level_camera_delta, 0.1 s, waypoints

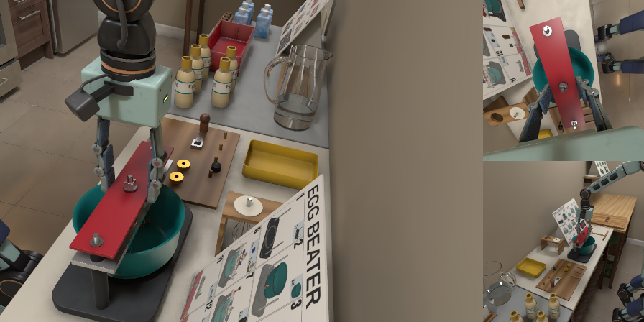R -106 396 450, 0 100 0, -99 0 16, 57. Base. Camera 1380, 9 59 80, 99 -15 0

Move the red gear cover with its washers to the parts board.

R500468501500499499491 B500500500
